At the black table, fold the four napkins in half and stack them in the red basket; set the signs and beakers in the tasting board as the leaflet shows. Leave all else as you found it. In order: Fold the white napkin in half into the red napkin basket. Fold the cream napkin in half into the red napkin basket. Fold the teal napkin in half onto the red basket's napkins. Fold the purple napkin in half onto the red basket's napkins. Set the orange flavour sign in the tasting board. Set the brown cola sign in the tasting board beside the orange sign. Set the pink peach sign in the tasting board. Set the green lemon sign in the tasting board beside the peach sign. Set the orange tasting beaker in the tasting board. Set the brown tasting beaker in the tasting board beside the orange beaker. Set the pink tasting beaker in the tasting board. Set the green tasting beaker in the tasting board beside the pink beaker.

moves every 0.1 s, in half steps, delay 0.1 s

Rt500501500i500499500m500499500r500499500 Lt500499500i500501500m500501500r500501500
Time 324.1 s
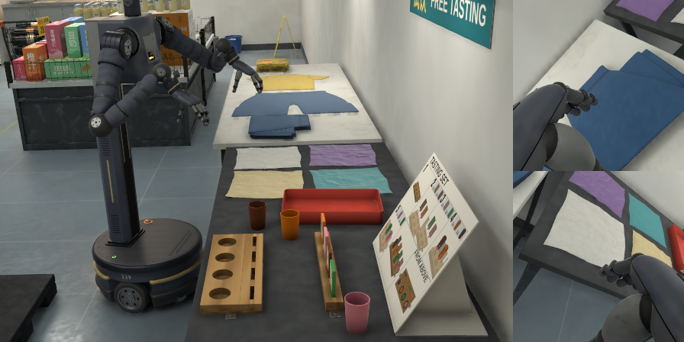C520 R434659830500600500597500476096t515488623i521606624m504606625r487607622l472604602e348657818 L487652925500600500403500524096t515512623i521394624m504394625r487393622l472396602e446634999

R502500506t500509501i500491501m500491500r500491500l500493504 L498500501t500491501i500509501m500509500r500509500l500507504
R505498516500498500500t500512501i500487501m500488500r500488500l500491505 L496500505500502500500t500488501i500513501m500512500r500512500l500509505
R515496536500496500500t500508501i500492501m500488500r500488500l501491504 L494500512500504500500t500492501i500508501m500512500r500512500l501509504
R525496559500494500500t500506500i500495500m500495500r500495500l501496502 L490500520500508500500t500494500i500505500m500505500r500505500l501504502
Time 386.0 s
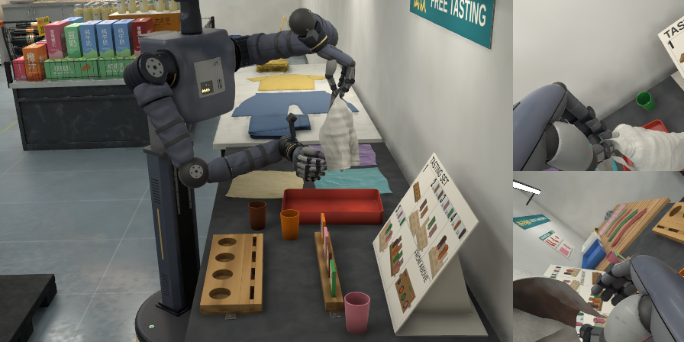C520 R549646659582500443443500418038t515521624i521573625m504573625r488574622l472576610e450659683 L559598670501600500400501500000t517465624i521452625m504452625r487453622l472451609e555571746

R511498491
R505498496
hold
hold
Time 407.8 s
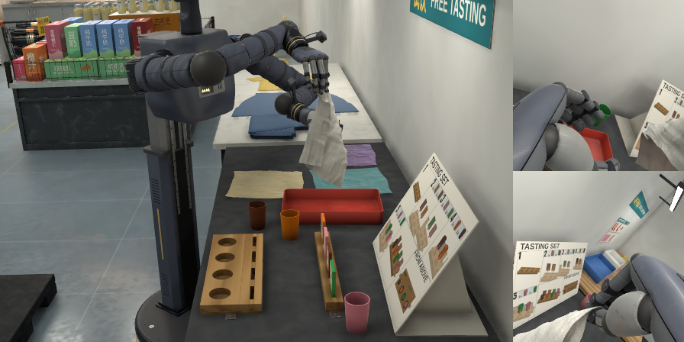C520 R546593660518590461538457418000t514540625i522548625m504549627r488547621l472549609e470573644 L552638709509531405400500490051t515486624i521420626m504420625r487420622l473418609e547633828

R498500491500522500500e507452522 L471498492498474501500
R500500490500522500500e507454525 L469500489497474500500
R500498490500522500500e509456528 L471500485499474498500
R500498490500522500500e509462528 L470498480499474498500e446564420
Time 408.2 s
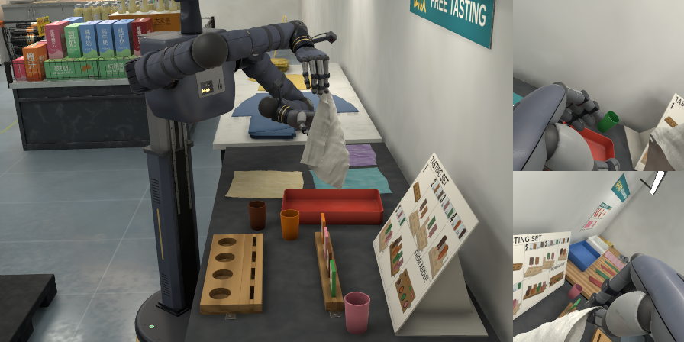C520 R546593658511590458524457413000t514540625i522548625m504549627r488547621l472549609e471562649 L546638708527530408404499471051t515486624i521420626m504420625r487420622l473418609e540647815

R501498492500522500500e510466530 L470498478497472500500e439558418
R499500493500522500500e510470530 L469500476498472501500e444548414
R499500493500522500500e510474530 L469498473499474498500
R500500490500522500500e510476530 L471498469499474498500
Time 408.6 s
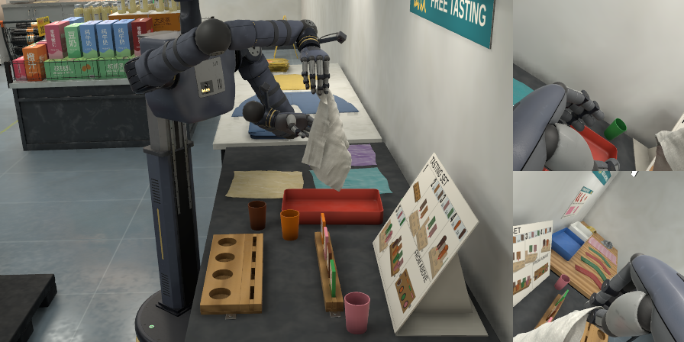C520 R545593656504590457509457410000t515540625i522548625m504549626r488547621l472549609e473555655 L540637703545529416412499453051t515486624i521420626m504420625r487420622l473418609e529659798

R501498492500522500500e510478530 L472498466499474498500
R499498493500522500500e512480531 L469500463499474498500
R499500493500522500500e512484531 L469500463499474498500
R499500496500518500500e511488527 L473498465499478498500
